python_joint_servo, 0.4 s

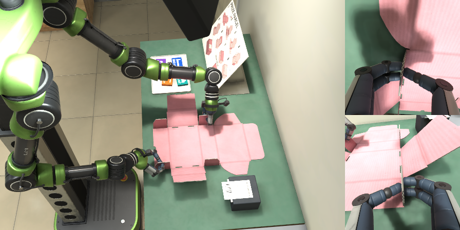R joints -12 -32 107 64 -34 38, 408 -118 44, 81 0 -59, 1 -100 0, 0, tips 0 -8 128, 12 8 130, -12 7 130. L joints -4 33 49 40 -85 92, 627 112 37, -11 0 -99, 1 -100 0, 0, tips 0 8 129, 12 -7 130, -12 -7 131. Torso joints 698. Base. Camera 448 -878 1434, 1 59 -80, 100 -6 -3
right.servo_j([-0.207, -0.567, 1.870, 1.121, -0.598, 0.660])
right.gripper.move(0.000)
right.move_thumb(0.000, -0.008, 0.128)
right.move_index(0.012, 0.008, 0.130)
right.move_middle(-0.012, 0.007, 0.130)
left.servo_j([-0.067, 0.578, 0.848, 0.707, -1.491, 1.603])
left.gripper.move(0.000)
left.move_thumb(0.000, 0.008, 0.129)
left.move_index(0.012, -0.007, 0.130)
left.move_middle(-0.012, -0.007, 0.131)
torso.move(0.698)
base.move(0.000, 0.000, 0.000)

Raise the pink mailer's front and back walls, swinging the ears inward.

right.servo_j([-0.197, -0.561, 1.880, 1.083, -0.626, 0.705])
right.move_thumb(0.000, 0.003, 0.120)
right.move_index(0.012, -0.001, 0.125)
right.move_middle(-0.012, -0.001, 0.125)
left.servo_j([-0.068, 0.561, 0.879, 0.707, -1.489, 1.602])
left.move_thumb(0.000, -0.004, 0.121)
left.move_index(0.012, 0.002, 0.124)
left.move_middle(-0.012, 0.002, 0.124)
